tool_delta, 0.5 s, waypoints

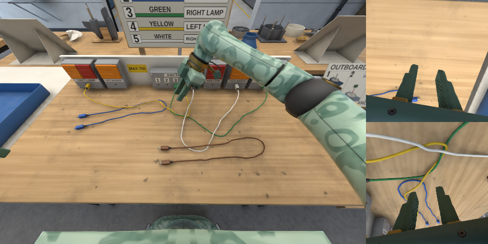R -16 336 383, -47 87 -13, 27 0 -96, 30. L -472 300 132, 3 99 15, -98 0 19, 30. Base. Head 0 53. Camera 427, 0 80 60, 100 0 0

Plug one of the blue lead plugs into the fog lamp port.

R500500500 L500500500 B491623500
